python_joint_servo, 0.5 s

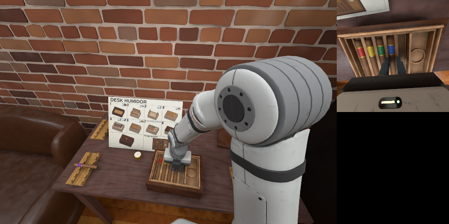R joints -39 18 132 0 29 31, 350 239 75, 0 0 -100, 13 -99 0, 19. Torso joints 445. Base. Camera 5 175 707, 74 22 -64, 29 -96 0
arm.servo_j([-0.688, 0.320, 2.312, 0.006, 0.509, 0.548])
arm.gripper.move(0.019)
torso.move(0.445)
base.move(0.000, 0.000, 0.000)

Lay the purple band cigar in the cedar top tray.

arm.servo_j([-0.708, 0.244, 2.281, 0.003, 0.613, 0.536])
